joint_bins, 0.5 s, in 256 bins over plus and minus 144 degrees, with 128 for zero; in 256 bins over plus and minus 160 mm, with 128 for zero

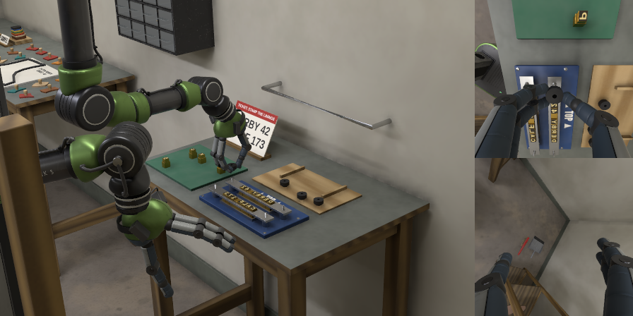R joints 2 -31 134 0 -102 0, 361 -230 229, 67 -2 -74, 74 -2 67, 126, tips 0 -75 146, 12 74 147, -12 74 147. L joints 48 -10 96 10 -48 165, 348 497 81, 0 0 -100, 80 60 0, 17, tips 0 20 145, 12 -16 146, -12 -12 146. Torso joints 825. Base. Camera 548 -1250 888, -10 91 -41, 100 9 -4

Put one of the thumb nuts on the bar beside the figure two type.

128 128 128 128 128 128 255 128 128 128 128 128 128 128 128 128 128 128 126 128 130 128 5 128 128 128 128 128 128 128 128 128 128 128 128 128
